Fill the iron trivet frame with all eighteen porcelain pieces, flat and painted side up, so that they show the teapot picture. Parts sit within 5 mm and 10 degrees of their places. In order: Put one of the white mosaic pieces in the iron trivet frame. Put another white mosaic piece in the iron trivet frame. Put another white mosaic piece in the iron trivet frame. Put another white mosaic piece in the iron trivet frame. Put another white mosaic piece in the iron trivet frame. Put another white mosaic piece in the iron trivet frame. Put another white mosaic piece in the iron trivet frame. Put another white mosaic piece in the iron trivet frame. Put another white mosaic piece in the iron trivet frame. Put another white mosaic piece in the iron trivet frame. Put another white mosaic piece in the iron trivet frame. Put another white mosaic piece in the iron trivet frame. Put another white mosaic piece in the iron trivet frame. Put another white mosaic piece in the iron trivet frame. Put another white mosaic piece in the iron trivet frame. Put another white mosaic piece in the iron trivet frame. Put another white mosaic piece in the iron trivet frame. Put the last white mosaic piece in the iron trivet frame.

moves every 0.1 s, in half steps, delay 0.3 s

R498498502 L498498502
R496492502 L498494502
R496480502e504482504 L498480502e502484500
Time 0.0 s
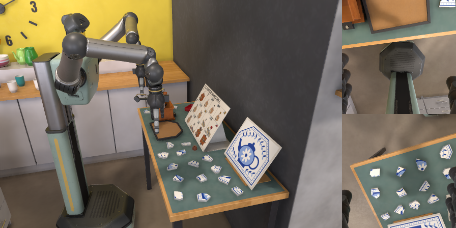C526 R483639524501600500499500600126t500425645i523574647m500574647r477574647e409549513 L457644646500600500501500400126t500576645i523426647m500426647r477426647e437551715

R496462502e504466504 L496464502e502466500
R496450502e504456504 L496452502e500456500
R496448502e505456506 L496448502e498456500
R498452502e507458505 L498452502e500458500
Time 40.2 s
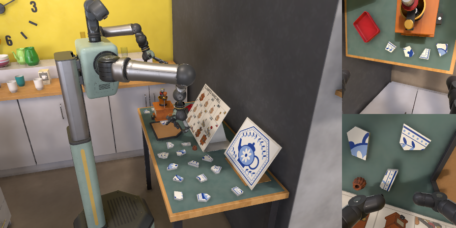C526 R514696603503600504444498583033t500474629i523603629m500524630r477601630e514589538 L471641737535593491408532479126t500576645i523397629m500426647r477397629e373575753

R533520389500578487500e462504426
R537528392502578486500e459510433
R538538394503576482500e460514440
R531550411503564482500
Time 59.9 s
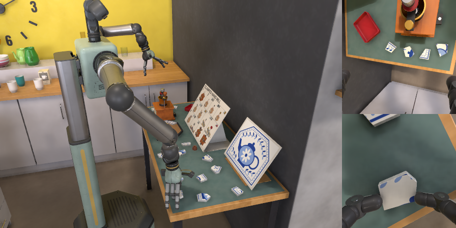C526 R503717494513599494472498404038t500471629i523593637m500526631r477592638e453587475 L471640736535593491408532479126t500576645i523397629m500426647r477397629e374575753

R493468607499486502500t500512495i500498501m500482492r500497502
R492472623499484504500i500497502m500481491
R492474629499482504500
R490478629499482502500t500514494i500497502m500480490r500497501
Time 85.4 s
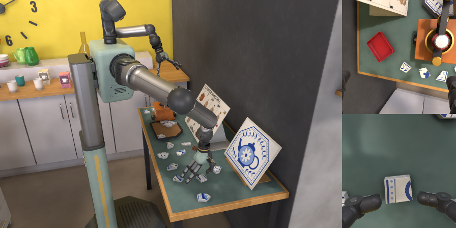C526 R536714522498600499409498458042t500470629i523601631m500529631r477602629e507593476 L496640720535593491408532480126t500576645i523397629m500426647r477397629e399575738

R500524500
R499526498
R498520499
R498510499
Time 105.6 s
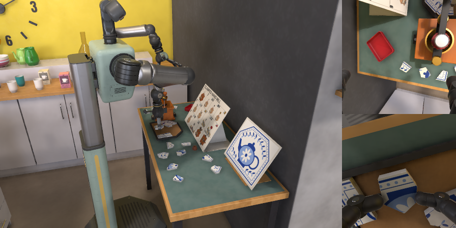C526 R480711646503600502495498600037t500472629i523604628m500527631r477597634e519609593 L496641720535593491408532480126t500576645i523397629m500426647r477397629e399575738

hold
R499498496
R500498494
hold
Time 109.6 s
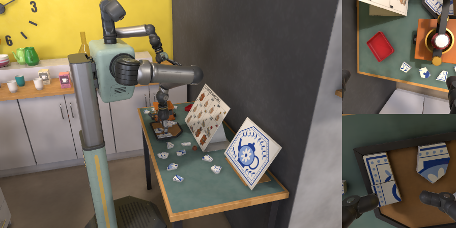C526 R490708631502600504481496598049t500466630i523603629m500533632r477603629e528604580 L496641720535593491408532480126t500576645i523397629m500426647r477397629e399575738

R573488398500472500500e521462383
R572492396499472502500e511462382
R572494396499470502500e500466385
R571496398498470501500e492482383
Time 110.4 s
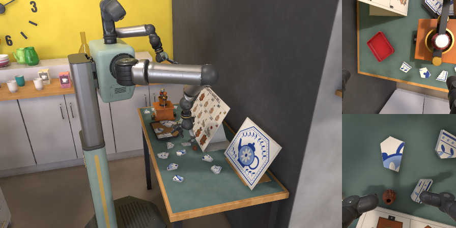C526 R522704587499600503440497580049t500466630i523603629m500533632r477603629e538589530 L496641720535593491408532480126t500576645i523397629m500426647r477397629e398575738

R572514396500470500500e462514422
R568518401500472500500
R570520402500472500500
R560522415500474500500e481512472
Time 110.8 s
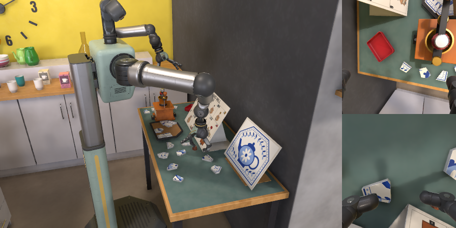C526 R538705564497600503424496565049t500466630i523603629m500533632r477603629e530590505 L496640720535593491408532480126t500576645i523397629m500426647r477397629e398575738

R549524433500480500500e488518484
R529524456499488502500
R515520477500492500500
R504510493
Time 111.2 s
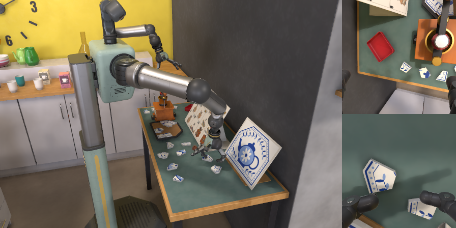C526 R552710545496600503413495549049t500466630i523603629m500533632r477603629e524592494 L496640720535593491408532480126t500576645i523397629m500426647r477397629e398575738

R499502498
hold
hold
hold
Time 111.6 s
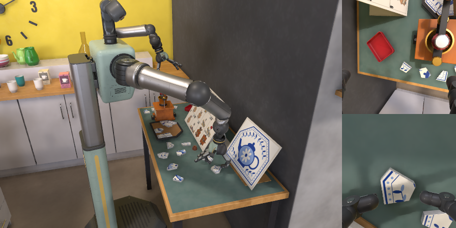C526 R556714540495600503410495544050t500466630i523603629m500533632r477603629e523594494 L496641720535593491408532480126t500576645i523397629m500426647r477397629e398575738

hold
R498500501
hold
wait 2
R498510499499500502500
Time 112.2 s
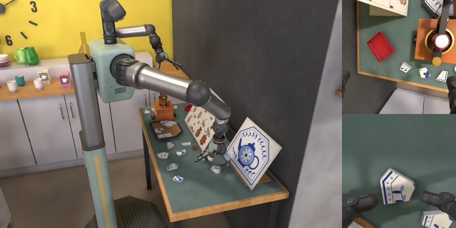C526 R555714540496600502411495544050t500466630i523603629m500533632r477603629e524594494 L496641720535593491408532480126t500576645i523397629m500426647r477397629e398575738

R498520501
R499520502
R499514502
R498510499
R496508499
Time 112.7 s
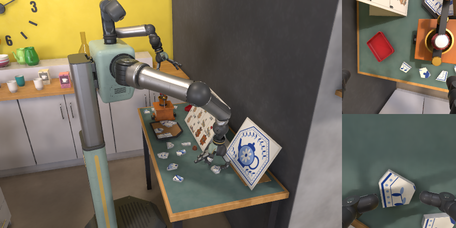C526 R555716540495600502411494544050t500466630i523603629m500533632r477603629e524595495 L496640720535593491408532480126t500576645i523397629m500426647r477397629e398575738

R498504499
hold
hold
hold
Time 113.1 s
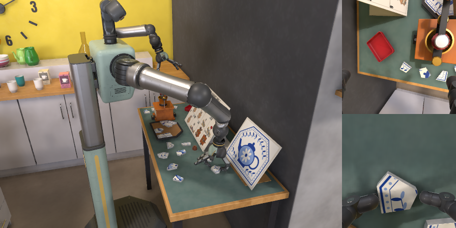C526 R555719541495600502411494544050t500466630i523603629m500533632r477603629e525597496 L496641720535593491408532480126t500576645i523397629m500426647r477397629e398575738

R498502499t500503499m500497499
R498504499t500505499m500493499
Rt500500499m500490499
Rt500502500i500499501m500496499r500498502
Ri500498502r500497503
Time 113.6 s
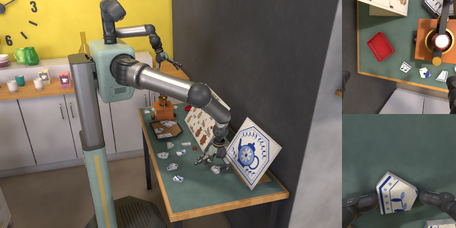C526 R556720541495600502411494544049t500466630i523603629m500533632r477603629e525597497 L496641720535593491408532480126t500576645i523397629m500426647r477397629e398575738

Rt500505498i500497502m500496497r500496504
Rt500505498i500497502r500496504
Rr500497502
Ri500497503r500499500
Ri500497503m500493498r500499500
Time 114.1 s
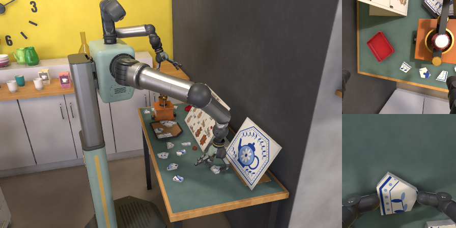C526 R555720541495600502411494544044t500467630i523601631m500529631r477600631e525597497 L496641720535593491408532480126t500576645i523397629m500426647r477397629e398575738

R498496499t500506499i500496503m500492498r500498502
R498492499i500499501m500491497r500497503
R498488499t500507498i500499501m500490496r500496503
R498484499t500507498i500498501m500488496r500498501
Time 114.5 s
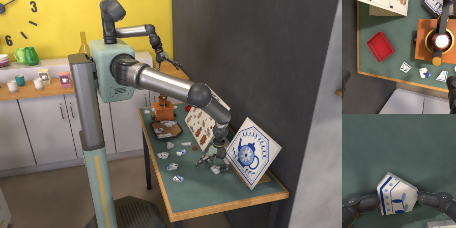C526 R556720541495600502411494544044t500468629i523598633m500530631r477597633e525597497 L496641720535593491408532480126t500576645i523397629m500426647r477397629e398575738

R498486499t500508497i500499500r500499501
Rm500487495r500498501
Rt500509497i500497502m500486495r500497502
Ri500495503m500485494r500499501
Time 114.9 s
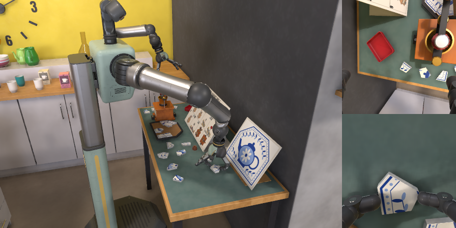C526 R555718541495600502411494544044t500469629i523595635m500530631r477593636e525596496 L496641720535593491408532480126t500576645i523397629m500426647r477397629e398575738

Rt500510496i500506495r500507494
Ri500511491r500511491
Ri500510492r500505495
Ri500506495r500505495
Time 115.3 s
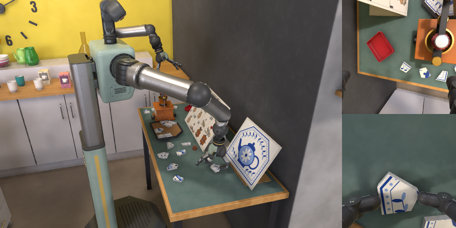C526 R555717541495600502411494544044t500469629i523592637m500530631r477592638e524596496 L496641720535593491408532480126t500576645i523397629m500426647r477397629e398575738

Rr500505495
hold
hold
hold
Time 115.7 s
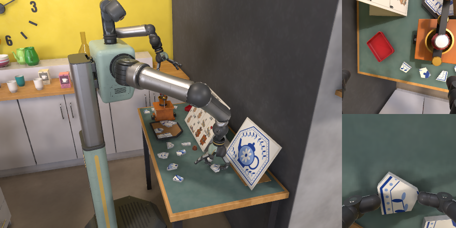C526 R555717541495600502411494544044t500469629i523603628m500530631r477597634e524596496 L496641720535593491408532480126t500576645i523397629m500426647r477397629e398575738

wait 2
R496488505
R489478516
R476470539
R463468564498502499500
R450468586e524492538
R441470604500502500500e531494553
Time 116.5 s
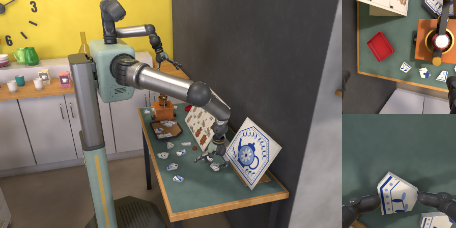C526 R555715542495600502411494544044t500469629i523603628m500530631r477598633e524595495 L496641720535593491408532480126t500576645i523397629m500426647r477397629e398575738

R435474610500504500500
R436476613
R435482608500502500500
R434486612500502500500e531510603
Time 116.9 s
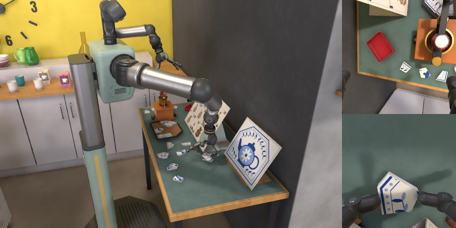C526 R545709560495600502411495546044t500469629i523603628m500530631r477598633e529594502 L496641720535593491408532480126t500576645i523397629m500426647r477397629e398576738

R435492608500504500500
R434496612
R435502610500502500500
R437504609501502498500e500520623
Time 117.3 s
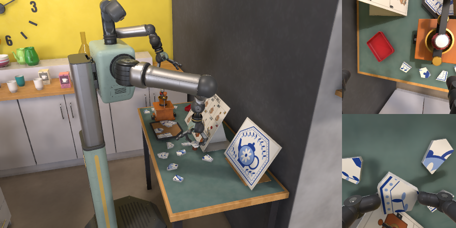C526 R531705585495600501412495548044t500469629i523603628m500530631r477598633e535596520 L496641720535593491408532480126t500576645i523397629m500426647r477397629e398575738

R437508611501504498500
R436512606
R442516594500502500500
R455516577
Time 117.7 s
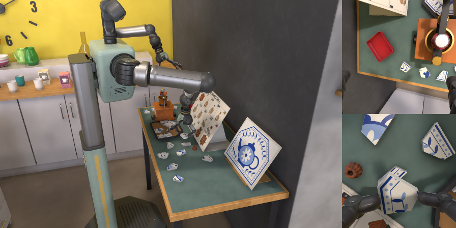C526 R517705609496600501413496550044t500469629i523603628m500530631r477598633e537601546 L496641720535593491408532480126t500576645i523397629m500426647r477397629e398575738

R469518549
R482516526
R493510508
hold
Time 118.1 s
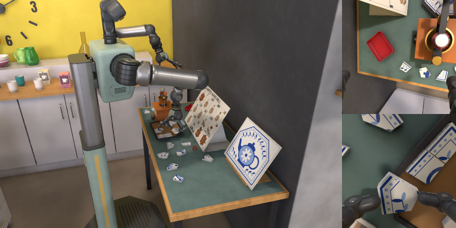C526 R505709630496600501414496551044t500469629i523603628m500530631r477598633e532607568 L496641720535593491408532480126t500576645i523397629m500426647r477397629e398575738

hold
hold
hold
hold
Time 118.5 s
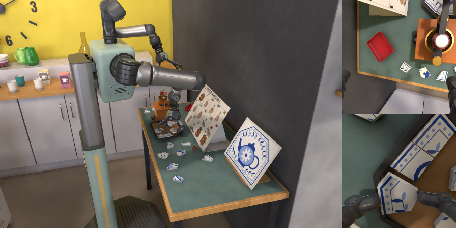C526 R503712634496600501414496551044t500469629i523603628m500530631r477598633e530609572 L496641720535593491408532480126t500576645i523397629m500426647r477397629e399575738

hold
R499498496
hold
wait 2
R501502498
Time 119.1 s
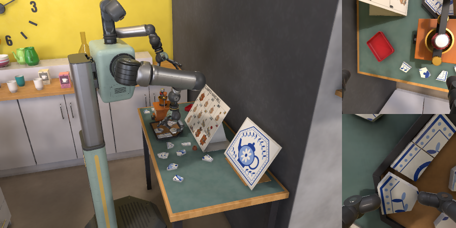C526 R503712634496600501414496551044t500469629i523603628m500530631r477598633e530609572 L496641720535593491408532480126t500576645i523397629m500426647r477397629e398575738

R501506498502502501500
R499510498
R499512498
R499510498
R499506498
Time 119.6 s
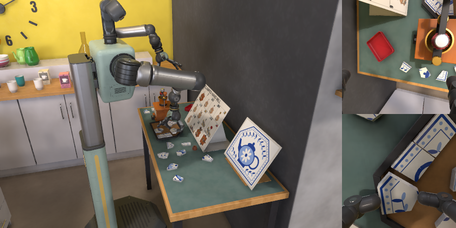C526 R503712634496600502415496552044t500469629i523603628m500530631r477598633e530609572 L496641720535593491408532480126t500576645i523397629m500426647r477397629e398575738

R498504499
R496502501
R496502499
R497504497
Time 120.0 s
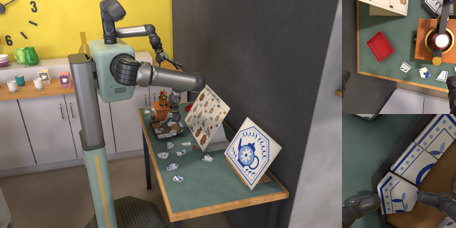C526 R503715634496600502415495552044t500469629i523603628m500530631r477598633e530611572 L496641720535593491408532480126t500576645i523397629m500426647r477397629e398575738

R499504496
R501502496
hold
hold
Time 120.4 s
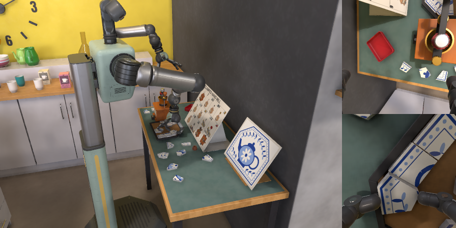C526 R503716634496600502415496552044t500469629i523603628m500530631r477598633e529611572 L496641720535593491408532480126t500576645i523397629m500426647r477397629e398575738

hold
R499500498t500505498m500492497r500503498
Rt500499500m500499500r500501500
Rm500501500
Rt500499500r500499501
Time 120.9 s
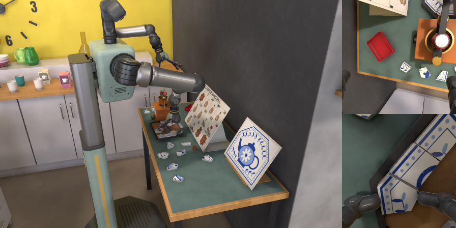C526 R503716634496600502415495552044t500469629i523603628m500530631r477598633e529612572 L496641720535593491408532480126t500576645i523397629m500426647r477397629e398575738

Rt500498500m500502500
Ri500500501r500503498
R499498498r500504497
Ri500499501
Rr500503497
hold
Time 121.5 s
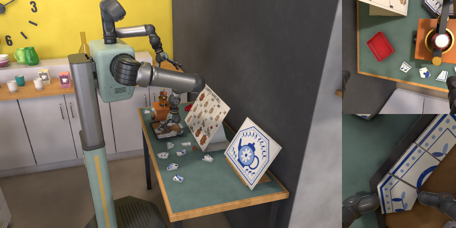C526 R503717634496600502415495552047t500467629i523604628m500531631r477598633e529612572 L496641720535593491408532480126t500576645i523397629m500426647r477397629e398575738

hold
R499488496500494500500t500503500m500498500r500501499
R498478493500484500500i500499501m500495499r500500501e508474502
R497472489501468498500t500500499i500500501m500499500r500501500e510466501
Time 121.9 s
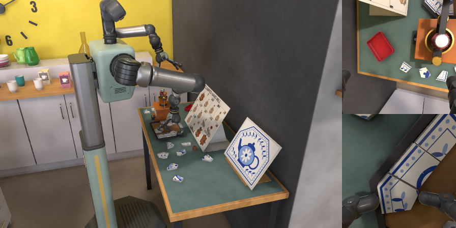C526 R503717634496600502415495552048t500466629i523603629m500532631r477601630e529612572 L496641720535593491408532480126t500576645i523397629m500426647r477397629e398575738

R497474482503450497500t500499500m500497499
R498478479502436499500t500501499m500501500
R497482474501426498500t500501500
R497486474501422498500i500501499
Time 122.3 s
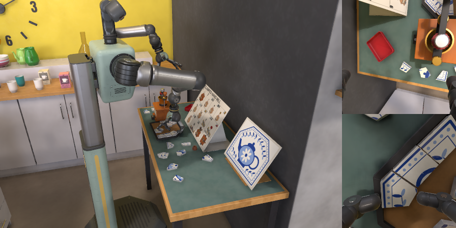C526 R503713633496600502409496540043t500468629i523603629m500529630r477603629e531608572 L496641720535593491408532480126t500576645i523397629m500426647r477397629e398575738

R496488476502422499500t500501500
R496492476502424499500i500502498e504470501
R495492476502422499500e503468503
R495494476501422498500e503470503
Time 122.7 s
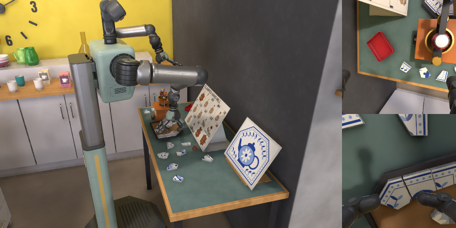C526 R502709628497600501401497488043t500468629i523601631m500529630r477602629e533601571 L496641720535593491408532480126t500576645i523397629m500426647r477397629e398575738

R495496474501422498500e501476502
R497496474502422499500e502474499
R497498474502422499500
R495500476500422500500
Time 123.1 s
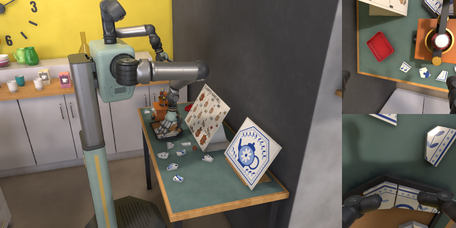C526 R501708624498600501424499435043t500469629i523601631m500530630r477603629e534594570 L496641720535593491408532480126t500576645i523397629m500426647r477397629e398575738

R496498476500422500500
R497498474501422498500e504500487
R495498476501422498500
R495500474501422498500
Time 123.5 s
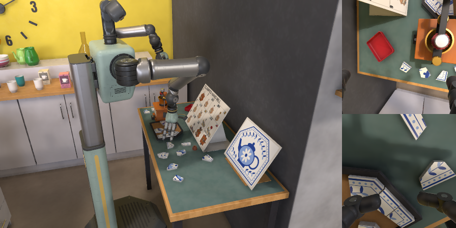C526 R501707619499600501474501404043t500469629i523601631m500530630r477603629e534589570 L496641720535593491408532480126t500576645i523397629m500426647r477397629e398575738

R496500476501422498500e506500485
R496504476500422500500e506512479
R496504476500422500500e504516478
R495506474500422500500e503512482
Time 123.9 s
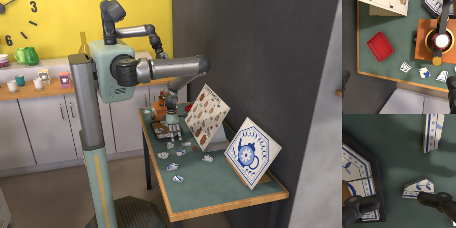C526 R500707614500600501531501405043t500469629i523601631m500530630r477603629e535587569 L496641720535593491408532480126t500576645i523397629m500426647r477397629e398576738

R495508474501422498500e504518478
R495510476501422498500e503516482
R496512476498424499500
R498514479498432499500
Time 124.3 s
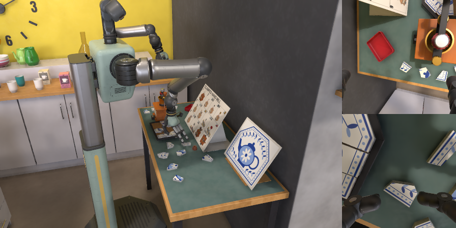C526 R500708609500600500579500439043t500469629i523601631m500530630r477603629e536590564 L496641720535593491408532480126t500576645i523397629m500426647r477397629e398575738

R497516482501446498500
R497514489501464498500
R498512491498480499500
R500508494498492499500
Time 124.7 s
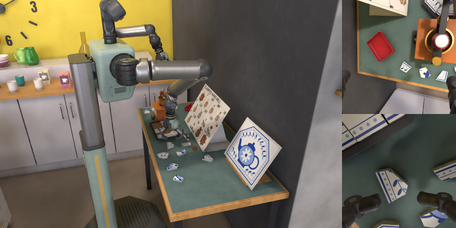C526 R499712604501600500600499491043t500469629i523601631m500530630r477603629e536591562 L496641720535593491408532480126t500576645i523397629m500426647r477397629e398575738

hold
hold
hold
R494510498
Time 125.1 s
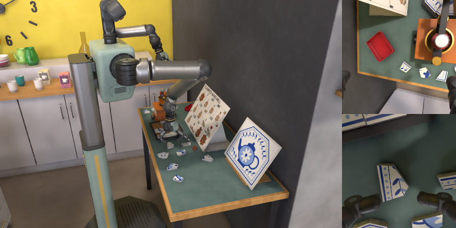C526 R499714602502600500600498509043t500469629i523601631m500530630r477603629e536592564 L496641720535593491408532480126t500576645i523397629m500426647r477397629e398575738

R492520500
R492524498502500501500
R496520499
R499512498
